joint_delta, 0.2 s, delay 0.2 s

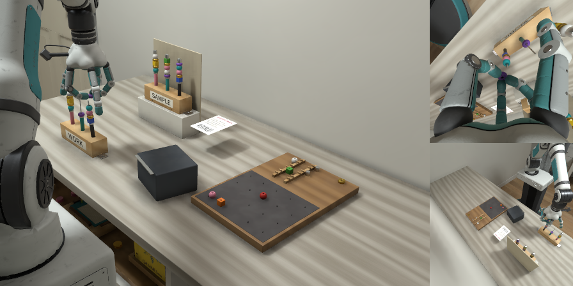R joints -49 32 83 -1 65 50, 461 452 166, 0 -1 -100, 100 -1 0, 12, tips 0 -13 132, 89 -29 145, 9 12 132, -8 11 132, -89 -29 145. Torso joints 615. Base. Camera -110 -565 622, 64 62 -46, 71 -70 3

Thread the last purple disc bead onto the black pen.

R495504498505495496488t500503498i500500500m495495495r504496497l500500500
